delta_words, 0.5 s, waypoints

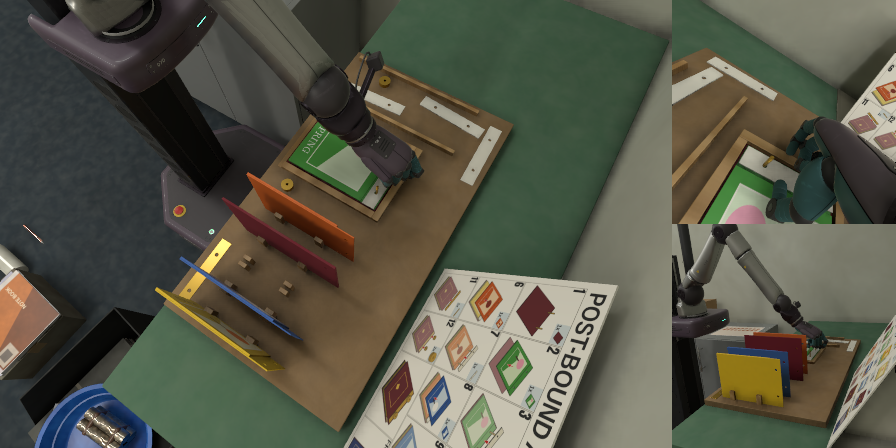R 86 663 357, 8 99 13, 84 0 -54, 20, tips 17 22 106, 17 72 108, 6 44 74, -10 41 63, -21 38 58. Base. Camera 702, -4 94 34, 100 4 0

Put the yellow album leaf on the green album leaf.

R up 36 away 1 tipaway 0 open 1t500500501i500500500m500500500r500499502l500501502 B500500500
